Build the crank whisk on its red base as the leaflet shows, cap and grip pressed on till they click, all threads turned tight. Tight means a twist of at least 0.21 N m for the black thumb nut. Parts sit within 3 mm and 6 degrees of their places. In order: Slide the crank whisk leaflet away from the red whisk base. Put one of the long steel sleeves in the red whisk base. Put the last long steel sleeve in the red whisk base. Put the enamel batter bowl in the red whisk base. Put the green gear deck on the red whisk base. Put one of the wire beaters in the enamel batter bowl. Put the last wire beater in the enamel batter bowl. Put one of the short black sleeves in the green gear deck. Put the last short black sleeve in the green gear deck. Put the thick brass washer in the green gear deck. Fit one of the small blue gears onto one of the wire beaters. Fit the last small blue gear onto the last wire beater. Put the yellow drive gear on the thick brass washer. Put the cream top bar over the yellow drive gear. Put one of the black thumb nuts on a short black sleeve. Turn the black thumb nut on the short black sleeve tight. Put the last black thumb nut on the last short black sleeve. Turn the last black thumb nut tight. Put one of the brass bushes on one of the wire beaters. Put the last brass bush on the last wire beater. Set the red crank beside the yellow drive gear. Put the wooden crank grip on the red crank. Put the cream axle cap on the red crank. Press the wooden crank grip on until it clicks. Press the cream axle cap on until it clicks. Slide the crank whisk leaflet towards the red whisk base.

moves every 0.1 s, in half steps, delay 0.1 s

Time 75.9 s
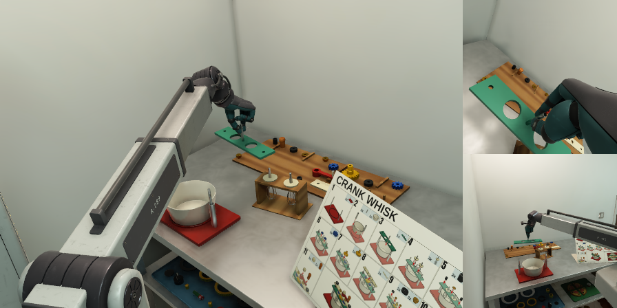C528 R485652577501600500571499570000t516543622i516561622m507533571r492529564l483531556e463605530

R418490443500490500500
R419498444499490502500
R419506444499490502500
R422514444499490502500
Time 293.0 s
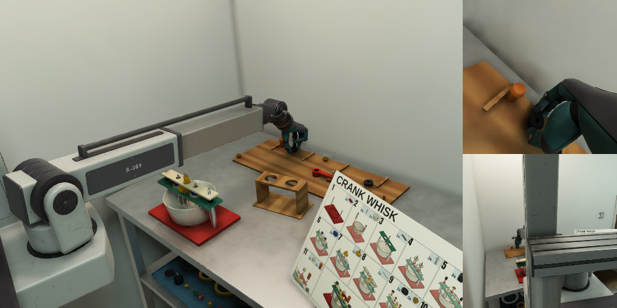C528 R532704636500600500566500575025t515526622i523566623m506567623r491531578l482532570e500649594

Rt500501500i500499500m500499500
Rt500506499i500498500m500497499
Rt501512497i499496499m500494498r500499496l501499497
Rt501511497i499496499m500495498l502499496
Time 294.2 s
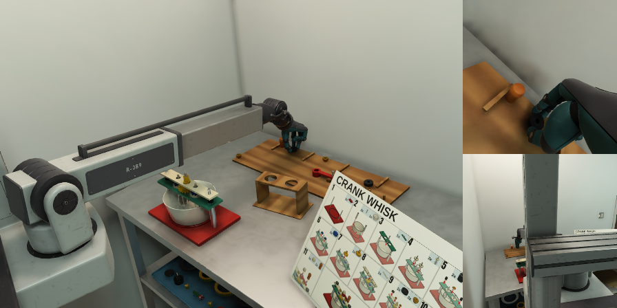C528 R532702636500600500566500575022t515528622i524564623m506565623r492529569l484530560e500649594

R471458450t501513496r500500496
R461456437i499494499r500500496l500501499
R462458438t501514496m500492498
R472468452i499493498m500492497r500500497l500501499
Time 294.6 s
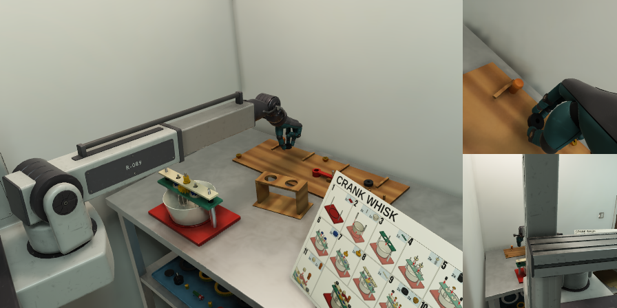C528 R525693626500600500566500575022t515528622i524564623m506565623r492528566l483530558e494641585

R482480465r500500497
R492490481
R498496493
R501498498
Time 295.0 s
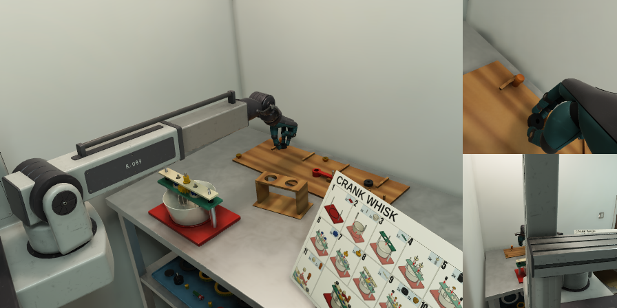C528 R521690620500600500566500575021t515528622i524563623m507565623r492528564l483531556e489637578

hold
hold
B497499500
Rt502515495i499494499 B487495500
B474489500
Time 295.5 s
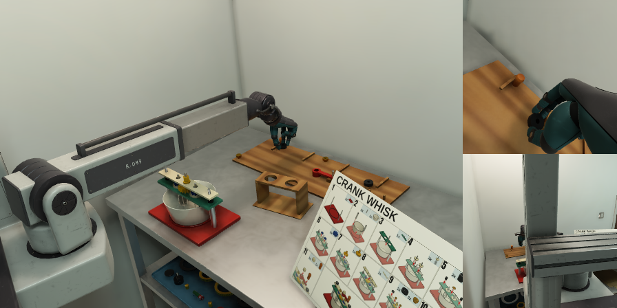C528 R521690619500600499566500575021t515528622i524563623m507565623r492528564l483531556e489637578

B462483500
B453480500
B447477501
B444476501
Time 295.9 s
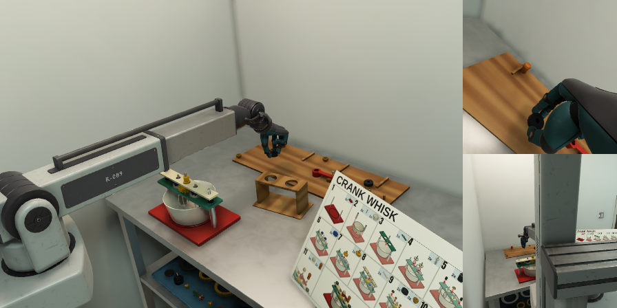C528 R510689603500600500566500575021t516528622i524564623m507565623r492528564l483531556e480637564

B446477500
B451480500
B460483500
B472488500
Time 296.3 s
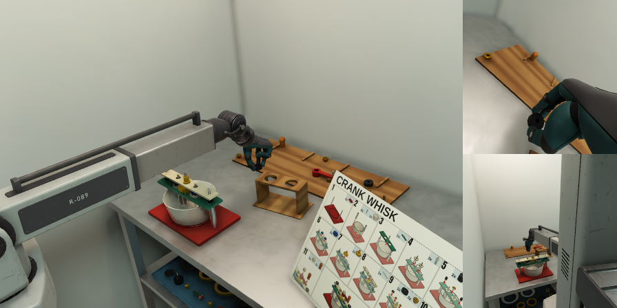C528 R496689583500600500566500575021t516528622i524564623m507565623r492528564l483531556e465637544

B485493500
hold
hold
hold
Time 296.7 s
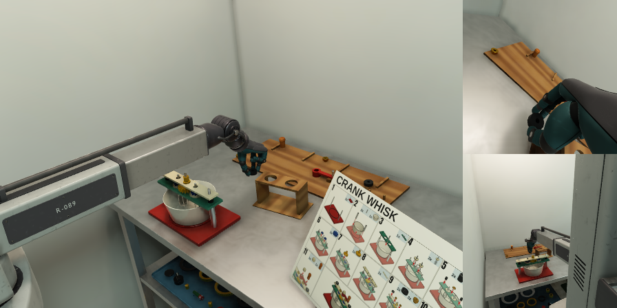C528 R493690579500600500566500575021t516528622i524564623m507565623r492528564l483531556e461637537

hold
hold
hold
hold
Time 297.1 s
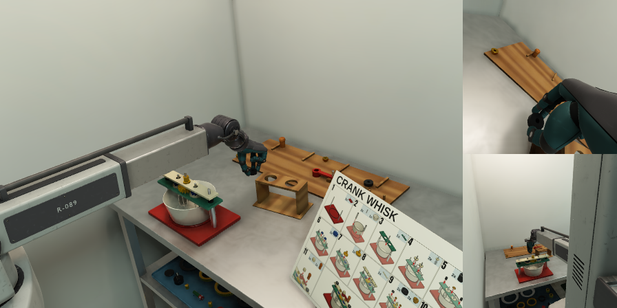C528 R493689579500600500566500575021t516528622i524564623m507565623r492528564l483531556e461637537

R495488488500494500500
R486472473500484500500
R476456457500476500500
R469446446500470500500
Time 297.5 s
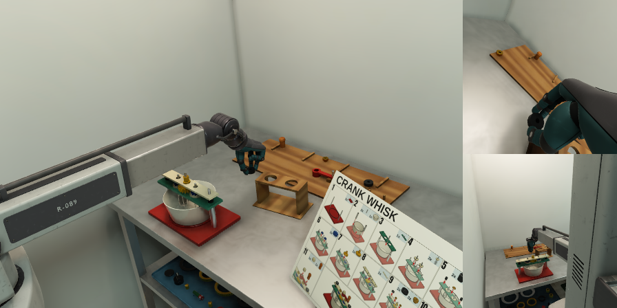C528 R491686575501600500560500580021t516528622i524564623m507565623r492528564l483531556e460634534

R464440440500466500500
R461442434500464503500
R459444430500462503500
R459450427499462502500
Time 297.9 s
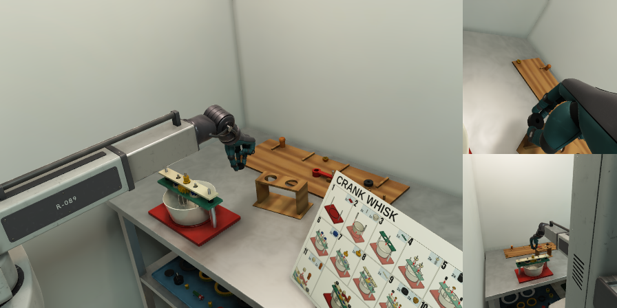C528 R483673562501600500538500592021t516528622i524564623m507565623r492528564l483531556e457624520

R455456425499464502500
R454462424499464502500
R454470421499462502500
R454480421499464502500
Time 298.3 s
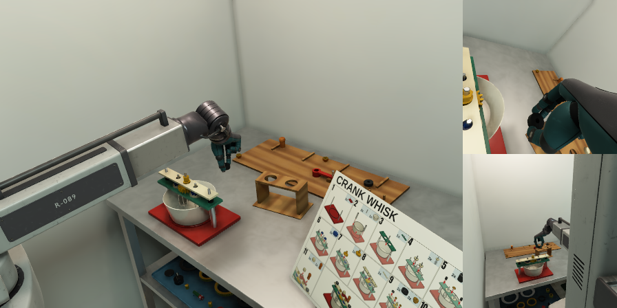C528 R473664546501600500512500599021t516528622i524564623m507565623r492528564l483531556e454616504

R457488426500468503500
R463494438500472503500
R477496455499480502500
R486498473497488503500t502514496m499492497
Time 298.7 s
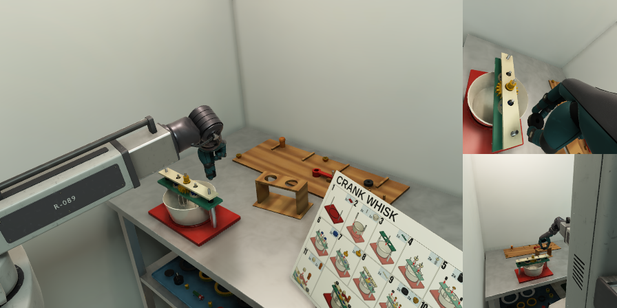C528 R464661532501600501490499599021t516528622i524564623m507565623r492528564l483531556e450614491

R494500485497494503500
hold
hold
hold
hold
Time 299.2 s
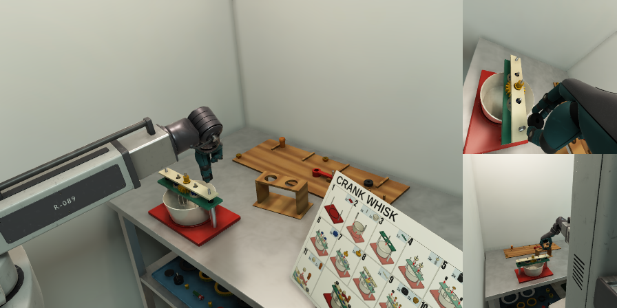C528 R463661529500600500486500599021t516528622i524564623m506565623r492528564l483531556e450613488

hold
R502502501
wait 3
R501502498
R503508497
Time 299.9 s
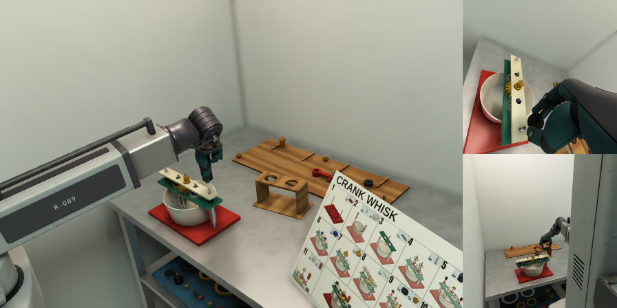C528 R463662529500600500486500599021t516528622i524564623m506565623r492528564l483531556e450614488

R503510497
R500512497
R500512497
R501512498
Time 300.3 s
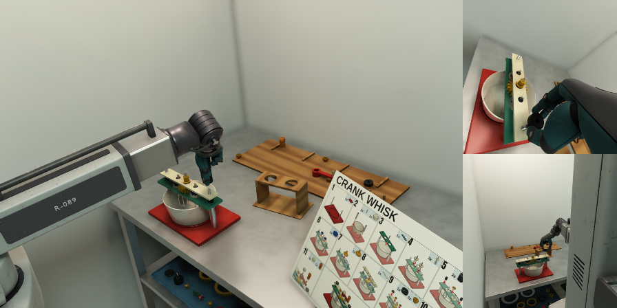C528 R462664529500600500486500599021t516528622i524564623m506565623r492528564l483531556e450615488

R503510497
R501510496
R500510497
R501510498
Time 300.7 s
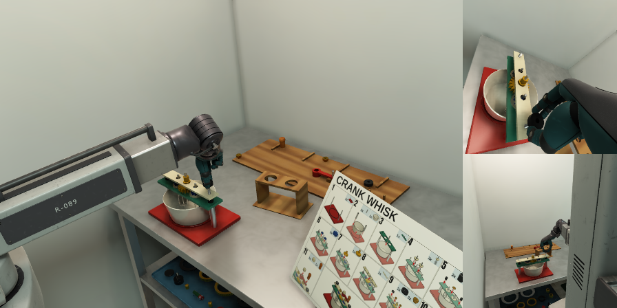C528 R462666528500600500486500599021t516528622i524564623m506565623r492528564l483531556e449617487

R501510498
R503510500
R502508501
R502506501t500514495
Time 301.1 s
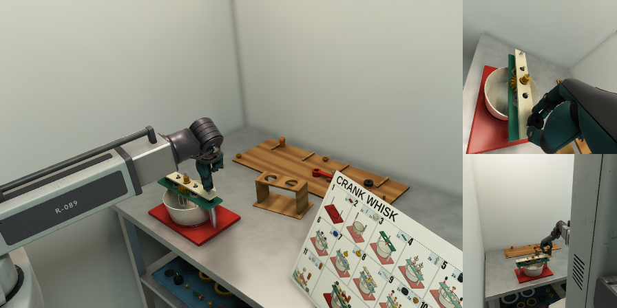C528 R462668528500600500486500599021t516528622i524564623m506565623r492528564l483531556e449619487

R501504498
R501504498
R503504500
R503506500
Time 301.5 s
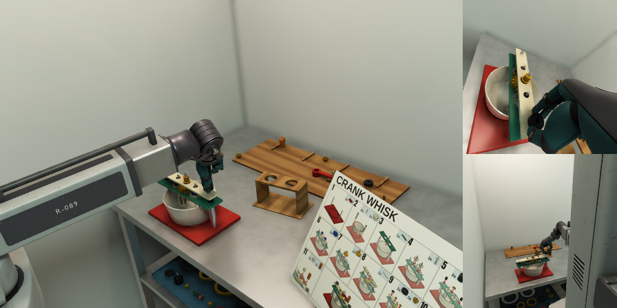C528 R462669528500600500486500599021t516528622i524564623m506565623r492528564l483531556e449620487

R503506500
R501506498
R501506498
R501506498
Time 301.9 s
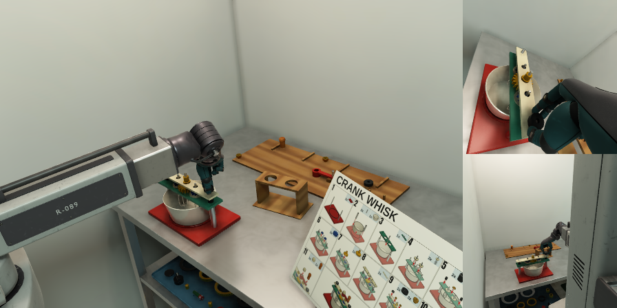C528 R462671528500600500486500599021t516528622i524564623m506565623r492528564l483531556e449621487

R502506501
hold
hold
R503504500500506500500
R503504500500540500500t501515495i498493498
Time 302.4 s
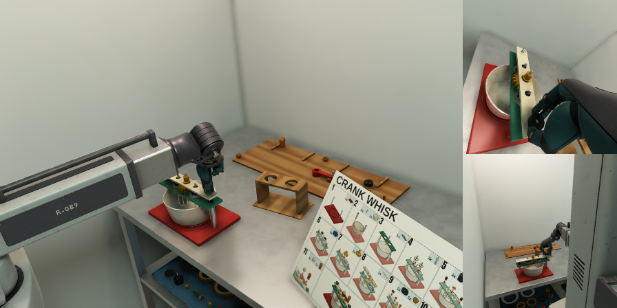C528 R462671528500600500486500599021t516528622i524563623m506565623r492528564l483531556e449622487

R502504501498578499500t501516495
R503504500498598499500
R503504500500602500500
R503504500501602498500
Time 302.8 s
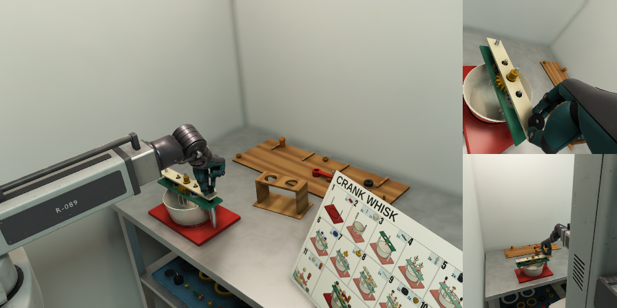C528 R462671528500600499532501595021t515528621i523563623m506565623r492528564l483531556e437622486

R503504500500602497500
R506504499498602499500
R506504499500602500500
R504504498498602499500
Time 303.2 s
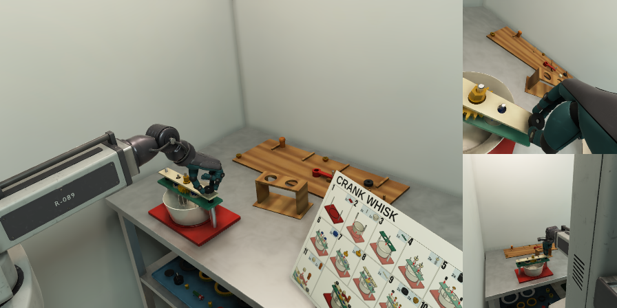C528 R462671529499600500588501548021t515528621i523564623m506565623r492528564l483531556e423622494

R504504498498602499500
R504504498498602499500
R505504497498602499500
R505504497497602500500t503515495m500491497
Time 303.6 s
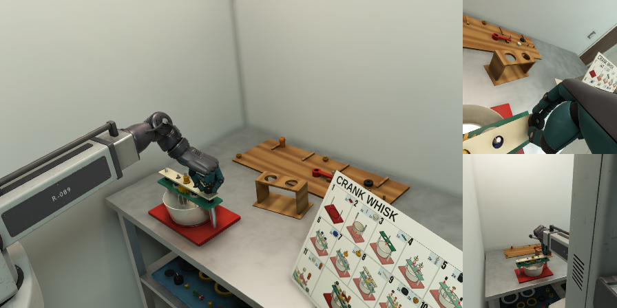C528 R463671529500600501597501476021t515528621i523564623m506565623r492528564l483531556e420622511

R503504497499602502500
R503504497499602502500
R503502497499596502500
R504502498499560502500
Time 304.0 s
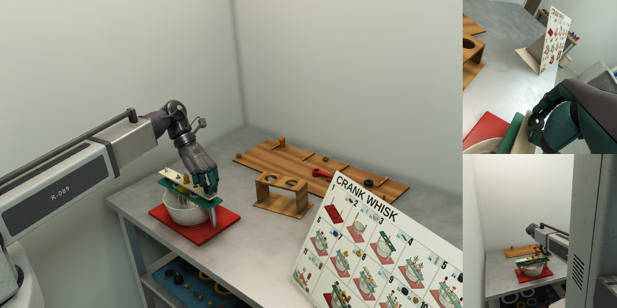C528 R463672528500600501556501417021t516528622i523564623m506565623r492528564l483531556e430622528

R503502500499524502500
R501502498
hold
Rt501512497i499494499m500494498
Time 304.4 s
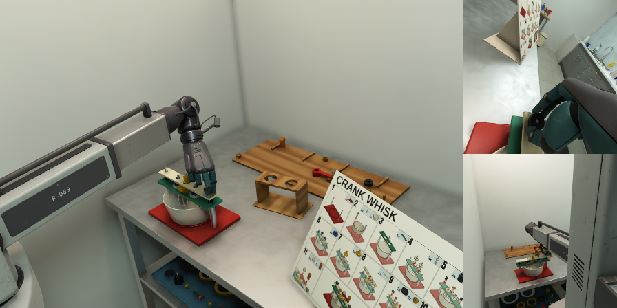C528 R463672528500600500531500405021t516528622i523564623m506565623r492528564l483531556e436622533

Rt500504499i500498499m500498499r500500499
R501500498500494500500t500499500i500501500m500501500r500500501
R503500500500458500500r499500500
R503500500500418500500i500501500m500501500r500500499
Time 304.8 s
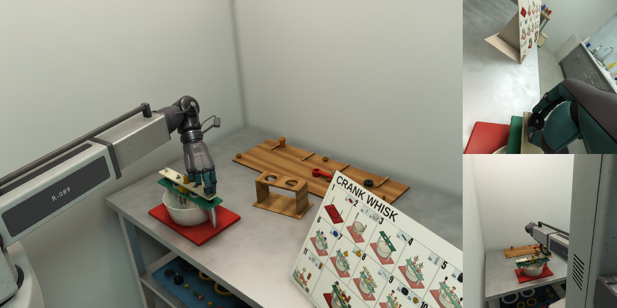C528 R463671528500600500532500405023t516527622i524564623m506566623r492528564l483531556e436621533

R501500498500396500500t500499500i500501500m500501500r500500499
R501500498500392500500t499498500i500502500m500502500
R501500498501390498500
R501500498501390498500
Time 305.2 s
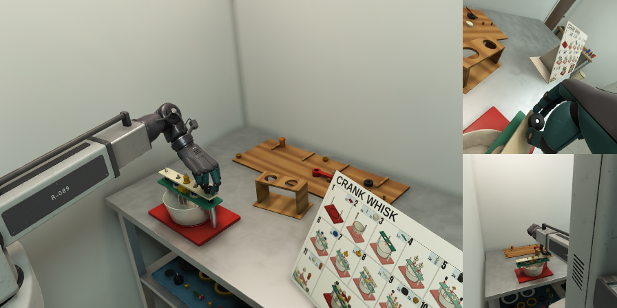C528 R463672528499600499585501447027t516526622i524567623m506568623r492528565l483531556e424622520

R500500500501392498500t499500500i500502500m500501500r500501505l500500506
R501500498503392500500m500501500l500500505
R501500498503392500500i500502500l499501509
R501498498503392500500r499500503
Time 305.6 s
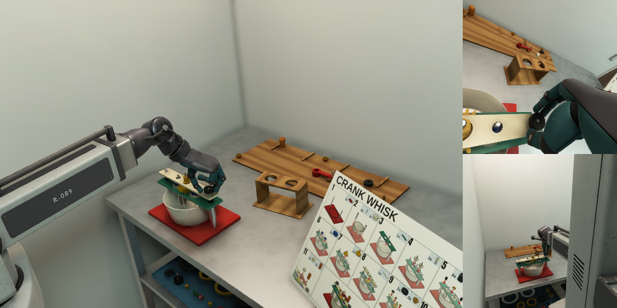C528 R462672529499600499597501524029t515525622i523568623m506569623r492529569l483531560e421622500

R503498497503390500500r499501503l500500504
R504498498503390500500r499501503l500501502
R504500498502392501500r500501503l500501502
R501500498502392501500r500501503l500501502
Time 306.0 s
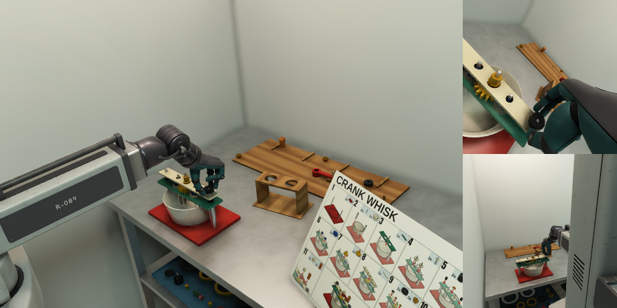C528 R462672528500600499551501586030t515525622i523570623m506570623r491530573l482531566e432622487

R501498498503392503500r500501503l500501502
R504498498503398503500r500501503l501501502
R504498498502434501500l501500504
R503500500500474503500
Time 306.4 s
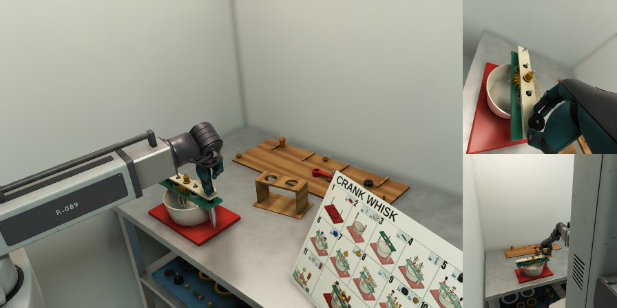C528 R462672528501600500476500597030t515525622i523570623m506570623r491531576l482533568e451622488

R501500498l500500501
Rl500500501
Rt500501500i500499500m500498500
R503500500500502500500t500505500i500496500m500495500
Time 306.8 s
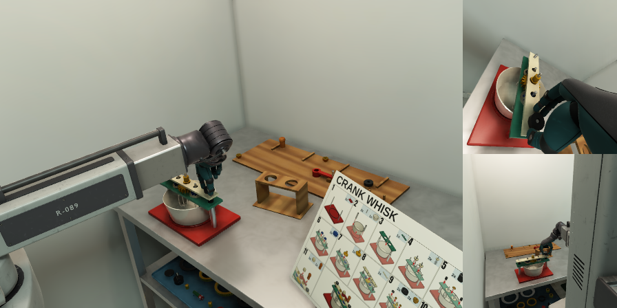C528 R462671528500600500465500594030t515525622i523570623m506570623r492532578l482532570e454622489

R503500500500504500500m500495500
R503500500500506500500i500496500m500495500
R501500498500514500500t500499500i500496500m500500499
R502500501500548500500i500496500
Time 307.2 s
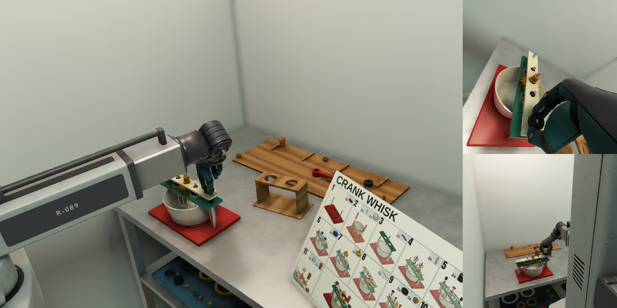C528 R462671528500600500468500595024t515527622i524566623m506567623r492532578l482532571e454622489

R502502501500584500500t501505499i500499500m500496499
R503500500500602500500t502512497i499498499m500492498r500499496l501500497
R503500500500606500500t502518495i499495499m499490498l502499496
R503500500501606498500i499493498m499490497r500499496
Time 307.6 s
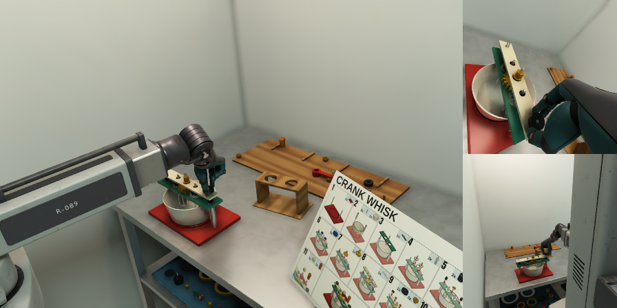C528 R462671528499600499519501598023t515527622i524565623m507567623r492531578l482532570e441622486

R503500500501606498500r500499496l502499496
R503500500498606499500m500490496r500499496l501499496
R504500501498606499500r500499496
R506500499500608497500r500499496l501499496
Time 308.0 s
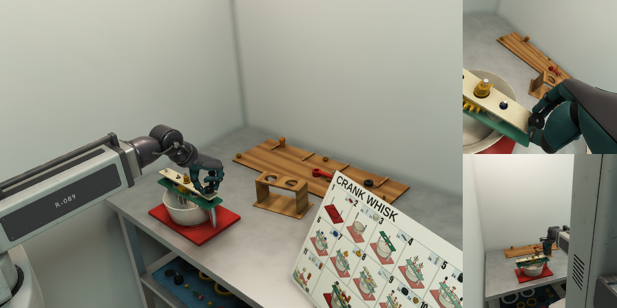C528 R462672528499600500583501556021t515529622i524564623m506566623r492530573l483531564e424622492

R504500498498608499500r500499496l501500496
R504500498498608499500
R504500498497608500500r500499496
R504500498497606500500r500499496l500500498
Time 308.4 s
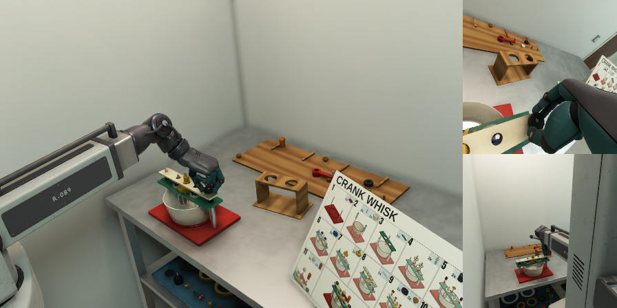C528 R463672529500600501598501481021t515528622i524564623m506566623r492529569l484530560e420622509

R504500498497606500500
R504500498499608502500
R504498498499600502500r500500497l500501499
R504498498497564503500
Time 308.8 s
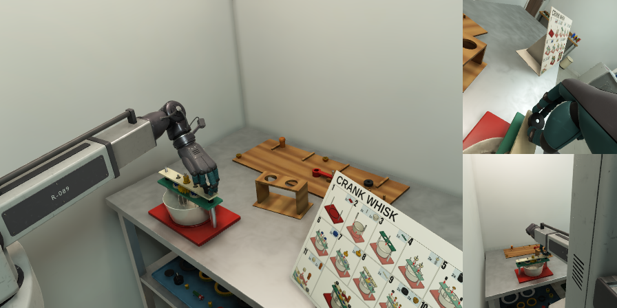C528 R463672528501600501556501417021t515528622i524564623m506566623r492528566l483530557e429622528

hold
R501498498499504502500
hold
hold
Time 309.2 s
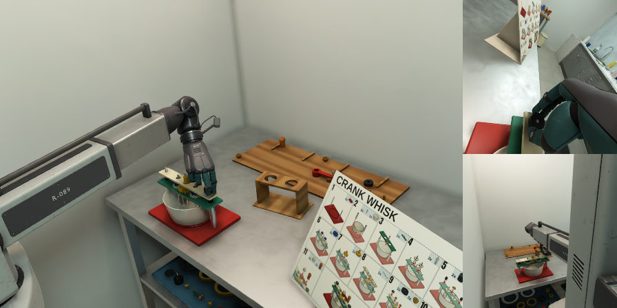C528 R463672528501600500531500405021t515528622i524564623m506566623r492528565l483531556e436622533

hold
hold
R503498497
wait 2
R503498497500502500500t501508498i499497500m500495499
R503498497500496500500t500501500i500501500m500501500r500500501
R501498498500458500500t500499500i500501500r500500501
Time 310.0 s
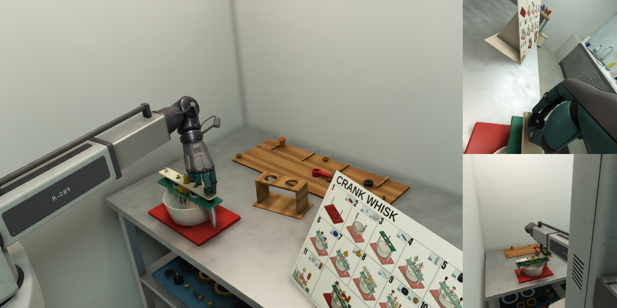C528 R463672528500600500531500405022t515528622i524564623m506566623r492528564l483531556e436622533

R501498498500416500500r500500499
R501498498500396500500t500500499i500501500m500501500r500500499
R500500500500392500500t499499500i500502500m500502500
R500500500500390500500t499499499i500503499m500503500
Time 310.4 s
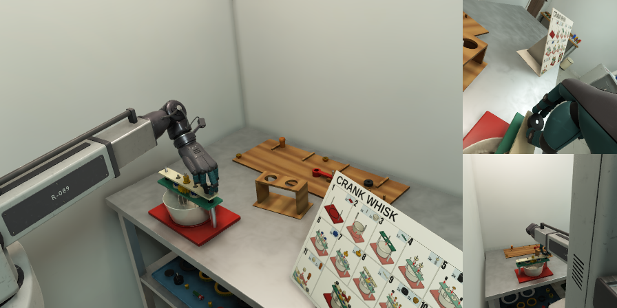C528 R463671528500600500572500431026t516525623i524565623m506567623r492528565l483531556e426621524

R500500500501390498500
R500500500501392498500r500500503l500500502
R501500498503392500500i500502500r499501506l500499506
R501500498503392500500l499500507
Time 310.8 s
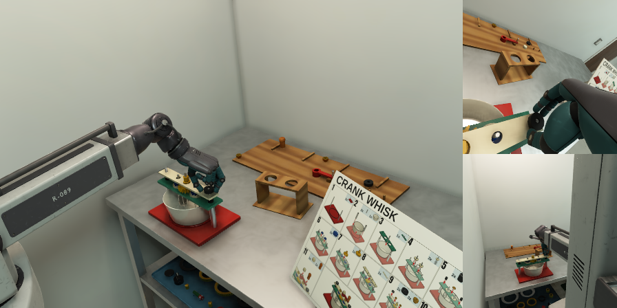C528 R463671529499600499600501504029t515524622i524568622m506570623r492528565l483531557e420622505

R501500498503392500500t500501501r499502509l499501510
R501500498503390500500
R503498500503390500500t500501500r500502505l500501506
R504498498503392500500r500501502l500501504
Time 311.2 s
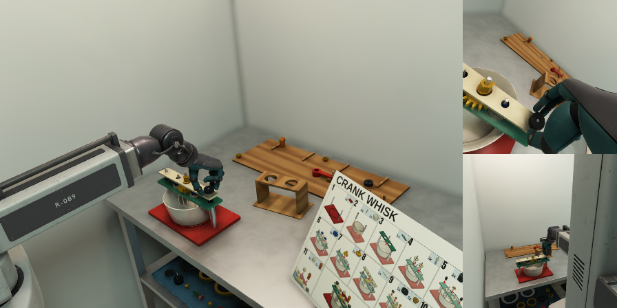C528 R462672528499600499567501574030t515525622i524569623m506570623r491530575l482531566e428622489

R504498498502392501500r500501501
R501500498502390501500
R503500500503398503500i500501500
R504498498502434504500
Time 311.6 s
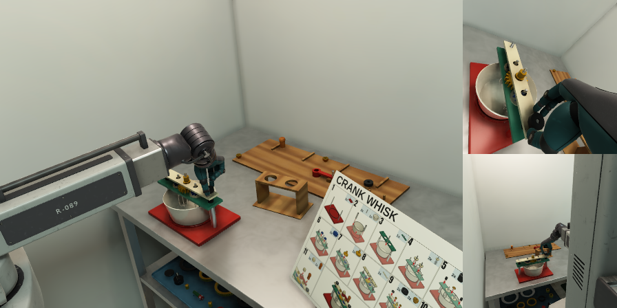C528 R462671528501600499494501600029t515525622i524569623m506570623r491531578l482532570e446621487

hold
hold
hold
hold
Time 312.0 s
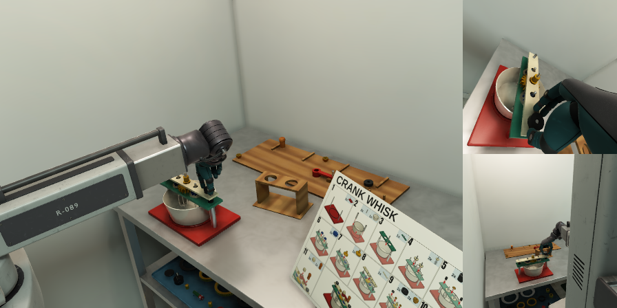C528 R462671528500600500466500594030t515525622i524570623m506570623r491531578l482532570e454621489

hold
R502502501
hold
R502502501
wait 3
R501500498500502500500t500503500i500499500m500496499
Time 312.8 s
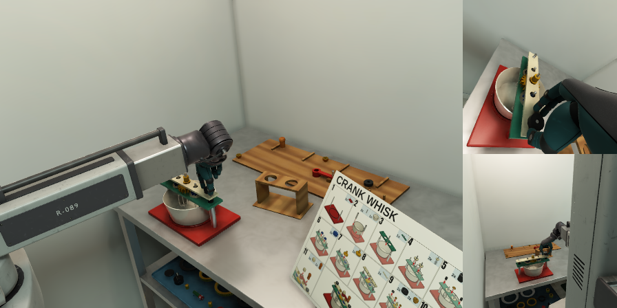C528 R462672528500600500466500594030t515525622i524570623m506570623r491531578l482532570e455622490

R501500498501504498500t500505500i500498500m500494499
R501500498501504498500m500494500
R503500500500512500500t500499500i500498500m500501500
R503500500500548500500i500498501m500501500
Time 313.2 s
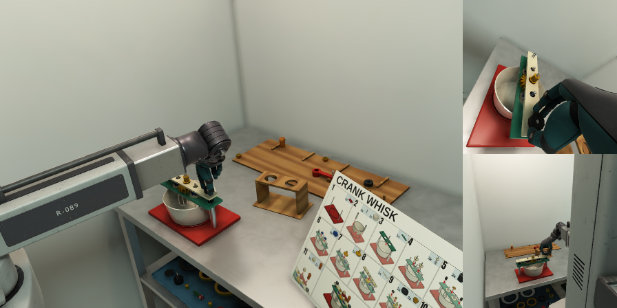C528 R462672528500600500469500595026t515527622i524568623m506567623r491531578l482532570e454622489

R502500501500584500500i500498500
R500500500500602500500i500496500
R502500501500606500500i500493499
R503500500501608498500i500495500
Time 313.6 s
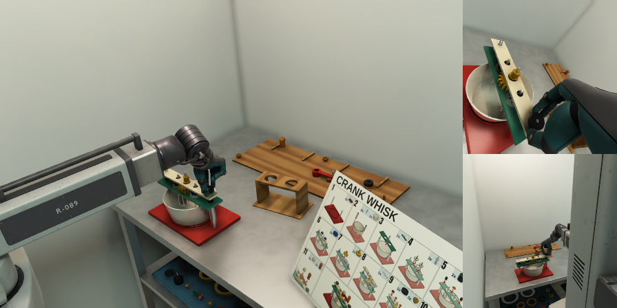C528 R462672528499600499529501596026t514525622i524565623m506568623r491531578l482532570e441622486

R503500500500608497500t501504500i499500500m500498500
R504500498500606497500t501510497i499498499m500495498r500499498l501500499
R506500499500606497500t502515496i498494498m500492497r500499496l502499496
R506500499498606499500t501514495i499492498m499491497
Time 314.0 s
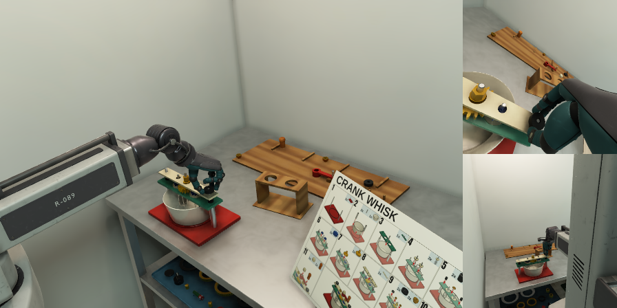C528 R462672529499600500588501548023t515528622i524564623m507568623r491531577l482532569e424622492

R506498499498606499500r500499496l502499496
R505498497498608499500r500499496l502500496
R505498497498608499500t500514496r500499496l501499496
R505498497500606500500r500499496l501499496
